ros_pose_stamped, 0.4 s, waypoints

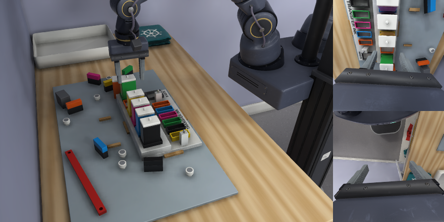R 307 25 382, 0 0 -100, 0 100 0, 110. L 125 636 164, 0 0 -100, 22 98 0, 60. Base. Camera -651 952 644, 70 -40 -59, -50 -87 0
right_pose: {position: {x: 0.3073, y: 0.0255, z: 0.3816}, orientation: {x: 0.000, y: -1.000, z: 0.001, w: 0.001}}
right_gripper: {position: 0.1100}
left_pose: {position: {x: 0.1246, y: 0.6361, z: 0.1642}, orientation: {x: -0.112, y: -0.994, z: 0.000, w: 0.000}}
left_gripper: {position: 0.0595}
base: {forward: 0.0000, left: 0.0000, turn_left: 0.000}

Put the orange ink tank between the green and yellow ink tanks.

right_pose: {position: {x: 0.3076, y: 0.0258, z: 0.3816}, orientation: {x: 0.000, y: -1.000, z: 0.000, w: 0.000}}
left_pose: {position: {x: 0.2490, y: 0.6262, z: 0.1411}, orientation: {x: -0.162, y: -0.987, z: 0.002, w: -0.001}}
left_gripper: {position: 0.0655}
